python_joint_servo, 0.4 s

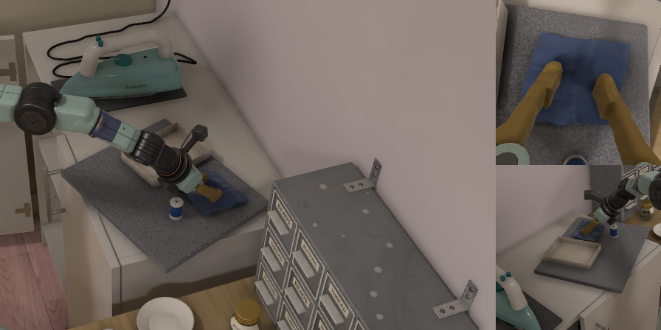R joints 31 82 36 43 35 -67, 559 -194 43, 64 7 -76, 11 -99 0, 36. Torso joints 722. Camera -65 -1219 1233, 42 60 -68, 87 -49 11
arm.servo_j([0.537, 1.430, 0.633, 0.745, 0.619, -1.163])
arm.gripper.move(0.036)
torso.move(0.722)

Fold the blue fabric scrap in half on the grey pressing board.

arm.servo_j([0.533, 1.480, 0.575, 0.734, 0.618, -1.147])
